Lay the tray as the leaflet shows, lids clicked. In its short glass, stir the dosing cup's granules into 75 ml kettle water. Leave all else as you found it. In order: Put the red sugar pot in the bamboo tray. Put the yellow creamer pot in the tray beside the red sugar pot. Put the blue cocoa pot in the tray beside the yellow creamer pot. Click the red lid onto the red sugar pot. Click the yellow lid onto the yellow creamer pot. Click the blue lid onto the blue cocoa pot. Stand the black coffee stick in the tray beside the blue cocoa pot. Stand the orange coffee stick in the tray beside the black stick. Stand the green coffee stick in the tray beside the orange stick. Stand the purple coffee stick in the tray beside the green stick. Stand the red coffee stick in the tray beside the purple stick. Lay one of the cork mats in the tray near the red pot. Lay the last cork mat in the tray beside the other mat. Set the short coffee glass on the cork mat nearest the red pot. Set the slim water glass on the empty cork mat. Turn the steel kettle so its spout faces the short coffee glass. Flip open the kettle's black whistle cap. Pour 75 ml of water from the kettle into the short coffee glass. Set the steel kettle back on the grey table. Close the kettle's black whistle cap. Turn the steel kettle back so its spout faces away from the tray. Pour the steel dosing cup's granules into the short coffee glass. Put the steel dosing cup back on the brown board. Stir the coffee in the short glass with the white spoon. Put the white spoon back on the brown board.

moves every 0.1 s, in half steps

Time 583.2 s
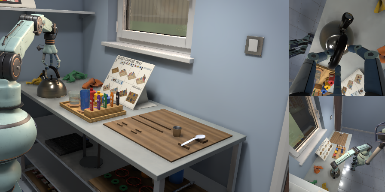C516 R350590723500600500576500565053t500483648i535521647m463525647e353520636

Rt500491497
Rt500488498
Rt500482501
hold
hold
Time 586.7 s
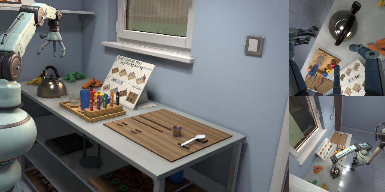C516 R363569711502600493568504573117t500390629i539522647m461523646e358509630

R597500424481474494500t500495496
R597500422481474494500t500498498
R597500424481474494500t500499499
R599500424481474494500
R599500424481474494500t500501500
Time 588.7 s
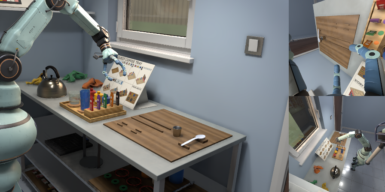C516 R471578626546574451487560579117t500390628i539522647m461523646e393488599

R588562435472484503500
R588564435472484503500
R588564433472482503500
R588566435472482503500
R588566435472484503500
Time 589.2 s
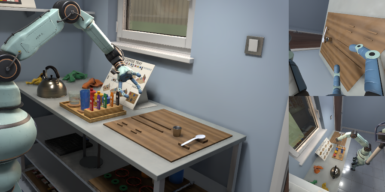C516 R495595608551562440474578557117t500390628i539522647m461523646e410501601

R588566435474484502500
R588566433474482502500
R582562438474482502500
R551538465484490500500
R517514490
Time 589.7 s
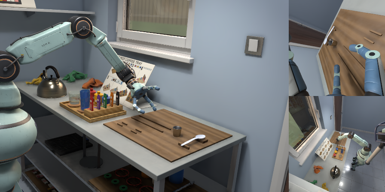C516 R514608593557551435466586537117t500390628i539522647m461523646e424517599

R502502502500498498500
hold
R500500500
B501496500
B502490500
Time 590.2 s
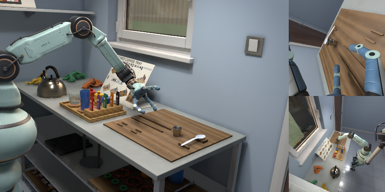C516 R514608594558550436466586537117t500390628i539522647m461523646e425518598

B504484499
B506478499
B507473499
B508470498
B508467498
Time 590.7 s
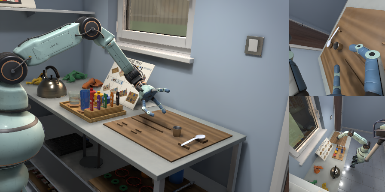C516 R526608584558550436466586538117t500390628i539522647m461523646e436518591

B508466498
B509466498
B509468499
B508470499
B506474499
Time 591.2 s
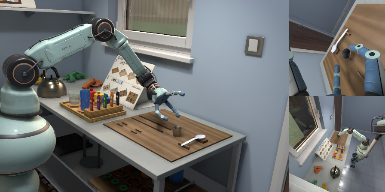C516 R542608573557551435466586538117t500390628i539522647m461523646e451518580

B505479499
B504485499
B502492499
hold
hold
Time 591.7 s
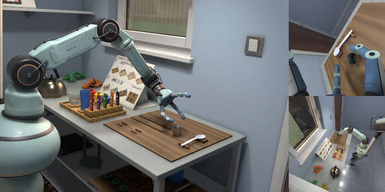C516 R547608569557551435467586538117t500390628i539522647m461523646e457518576

hold
hold
hold
R500530500
R498558500
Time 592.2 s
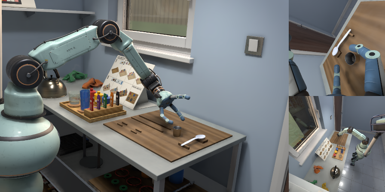C516 R546613569557551435467586538117t500390628i539522647m461523646e458519576

R500560502
R502548502
R500544500
R500538500
R500524500
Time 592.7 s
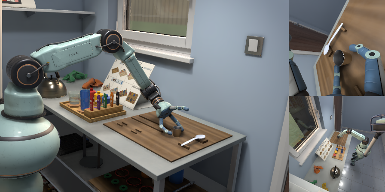C516 R546625570557550435467586538117t500390628i539522647m461523646e461529579

hold
hold
hold
hold
Ri494497500m505497500
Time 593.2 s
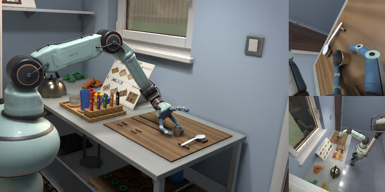C516 R546625570557550435467586538117t500390628i539522647m461523646e461530579

Ri496498501m503498501
Ri496498501m503498501
Ri496497500m503498501
Ri495497500m504498500
Ri495497500m505497500
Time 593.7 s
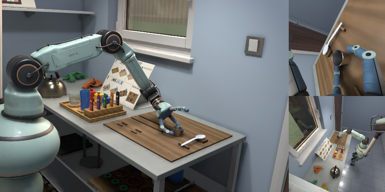C516 R546625570557550435467586538108t500390628i532518647m466520647e461530579

Ri495497500m505497500
Ri495497500m504497500
Ri495497499m505497500
Ri495497499m505497500
Ri495497499m505497500
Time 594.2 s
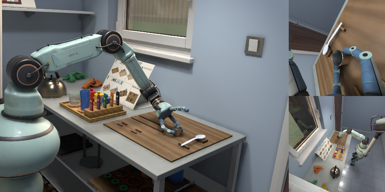C516 R546625570557550435467586538097t500390628i525514647m473515647e461530579

Ri495498499m505497499
Ri495498500m506497499
Ri495499500m508498498
R498500500i494499499m509499497
Ri492499498m509500498
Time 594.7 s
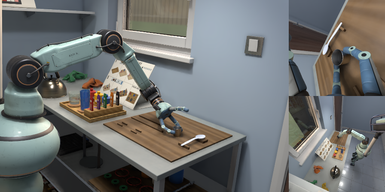C516 R546625570557550435467586538095t500390628i525513648m475513647e461530579

Ri491500497m509500497
hold
hold
R500470500
R494442503
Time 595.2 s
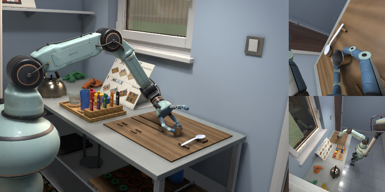C516 R546621570557550435467586538095t500390628i525514648m475514647e461528578

R473426515500494502500
R449424529502488504500
R428422541505482506500
R416424548505478506500
R410424551505478508500
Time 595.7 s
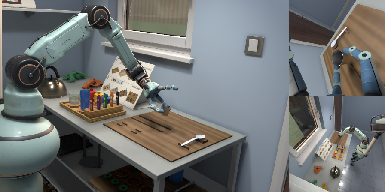C516 R532603579564554445459584535095t500390628i525514648m475514647e446504577

R410424551505478508500
R410426551505478508500
R411426553505478508500
R407430553505478510500
R407438553505478510500
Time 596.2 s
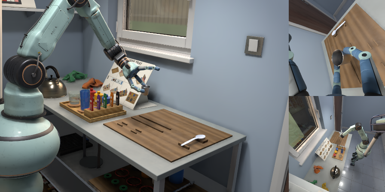C516 R504581595570561464445579528095t500390628i525514648m475514647e424483571

R401448558503476508500
R397462560503476508500
R392474565503476510500
R392486565503476510500
R390496565501476510500
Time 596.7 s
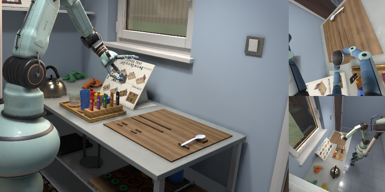C516 R476574611572567482435574516095t500390628i525514648m475514647e407474564

R392500565501478510500
R390504567501478510500
R394508565503476510500
R394514565503476510500
R394522565501476510500
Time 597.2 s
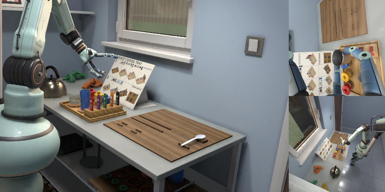C516 R449575627569572497428569503095t500390628i525514648m475514647e397473565

R396534564499476510500
R397542562499478510500
R399546560499478510500
R401550560499476510500
R399552560499476510500
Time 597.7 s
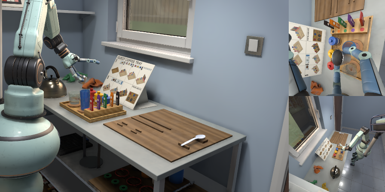C516 R421586644562577510424563486095t500390628i525514648m475514647e389477576

R397552562499476510500
R401552560499476510500
R407550557499476510500
R441532536
R481510512
